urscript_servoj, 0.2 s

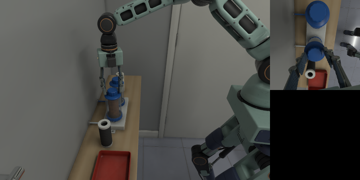R joints 16 46 28 72 -21 67 -103, 635 -1 203, 1 1 -100, -91 -42 -1, 57. Torso joints 384. Base. Camera 434 610 611, 13 -83 -55, -99 -15 0
servoj([0.2862, 0.7961, 0.4852, 1.2581, -0.3617, 1.1613, -1.7894])
rq_move(150)
set_torso([0.384])
set_base([0.000, 0.000, 0.0000])

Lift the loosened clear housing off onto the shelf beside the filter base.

servoj([0.2249, 0.7820, 0.3831, 1.2512, -0.2876, 1.1561, -1.3830])
